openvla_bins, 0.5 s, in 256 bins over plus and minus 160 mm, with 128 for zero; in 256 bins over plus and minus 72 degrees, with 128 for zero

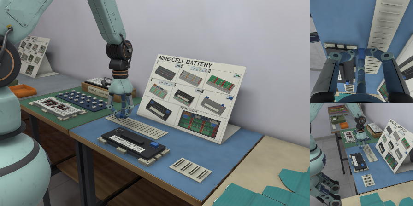R -130 45 968, 0 95 30, 90 -13 42, 17, tips 0 -16 146, 15 8 145, -14 8 146. Base. Camera 442, 2 -94 -34

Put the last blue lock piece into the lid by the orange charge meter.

129 160 86 128 136 131 3 128 128 128 129 129 129 127 129 128 128 128 128
